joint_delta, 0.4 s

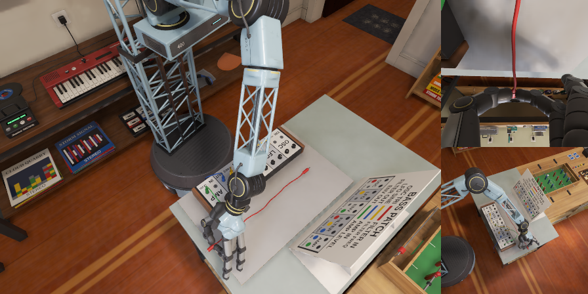R joints 5 71 -33 84 -6 21 -2, 716 -483 862, -3 -55 -84, 99 -13 5, 4, tips 0 -16 158, 30 100 174, 0 11 161, -30 97 175. Torso joints 659. Base. Camera 941 -617 1787, -42 39 -82, 74 67 -6

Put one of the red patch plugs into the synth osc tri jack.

R432472455482438592456496t500511494i500495502m500483490r500498501
